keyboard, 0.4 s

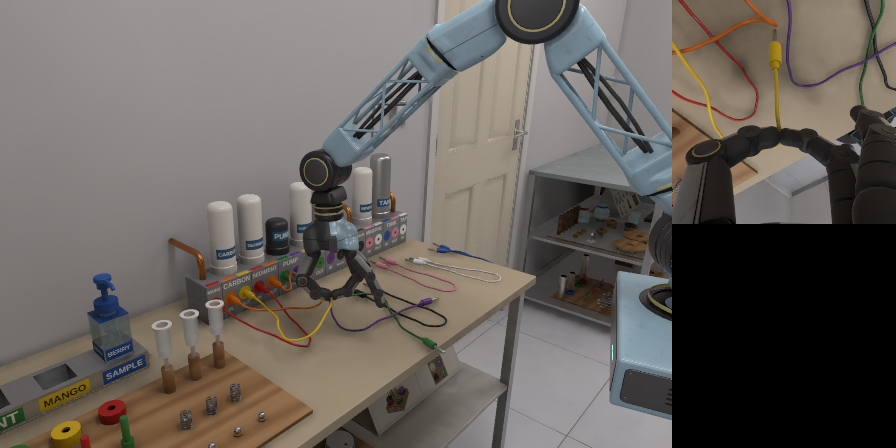R -3 504 981, 6 100 -6, 99 -5 11, 0, tips 0 -16 158, 30 95 176, 0 3 160, -30 94 176. Base. Camera 1415, 0 33 95, 100 0 0

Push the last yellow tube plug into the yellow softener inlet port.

> d44 r20 s30 e13
